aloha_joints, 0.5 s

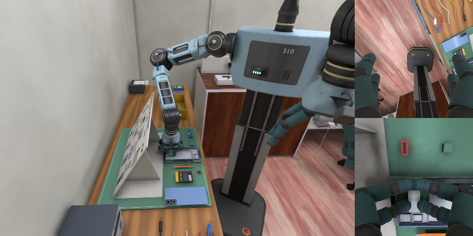R joints 21 73 -65 112 -123 67 103, 293 -346 20, -12 -7 -99, -51 86 0, 0, tips 19 -6 109, 19 7 109, -19 12 110, -19 -12 110. L joints 113 21 -98 68 -70 98 -43, 543 108 431, 0 0 -100, 0 -100 0, 112, tips 19 66 131, 19 -66 131, -19 -66 131, -19 66 131. Torso joints 857. Base. Camera 922 7 676, -75 -38 -54, -46 89 2
[1.971, 0.372, -1.713, 1.193, -1.228, 1.714, -0.752, 1.00, 0.019, 0.066, 0.131, 0.019, -0.066, 0.131, -0.019, -0.066, 0.131, -0.019, 0.066, 0.131, 0.374, 1.276, -1.138, 1.954, -2.150, 1.172, 1.800, 0.00, 0.019, -0.006, 0.109, 0.019, 0.007, 0.109, -0.019, 0.012, 0.110, -0.019, -0.012, 0.110, 0.857, 0.000, 0.000, 0.000]

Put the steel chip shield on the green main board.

[1.970, 0.371, -1.714, 1.190, -1.228, 1.715, -0.754, 1.00, 0.019, 0.066, 0.131, 0.019, -0.066, 0.131, -0.019, -0.066, 0.131, -0.019, 0.066, 0.131, 0.376, 1.265, -1.139, 1.944, -2.153, 1.180, 1.798, 0.10, 0.019, -0.014, 0.109, 0.019, 0.015, 0.109, -0.019, 0.015, 0.109, -0.019, -0.014, 0.109, 0.857, 0.000, 0.000, 0.000]
